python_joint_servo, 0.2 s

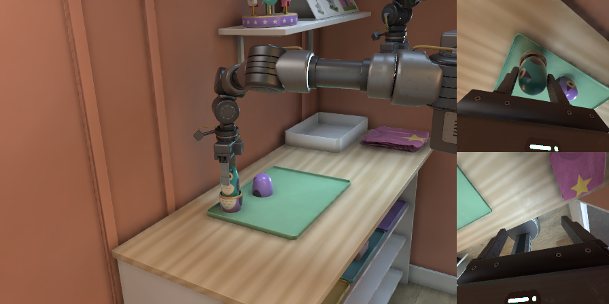R joints 129 37 -115 114 -78 28 163, 474 -275 323, 0 0 -100, 0 -100 0, 110. L joints 96 30 -117 62 -71 15 -28, 632 365 110, 0 0 -100, 49 -87 0, 57. Torso joints 703. Camera -300 1193 633, 70 -63 -34, -68 -73 -5
right.servo_j([2.250, 0.651, -2.000, 1.993, -1.361, 0.484, 2.847])
right.gripper.move(0.110)
left.servo_j([1.668, 0.529, -2.033, 1.084, -1.240, 0.268, -0.484])
left.gripper.move(0.057)
torso.move(0.703)

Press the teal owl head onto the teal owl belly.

right.servo_j([2.250, 0.652, -2.000, 1.994, -1.361, 0.484, 2.848])
left.servo_j([1.622, 0.523, -2.035, 1.066, -1.203, 0.248, -0.487])
left.gripper.move(0.047)
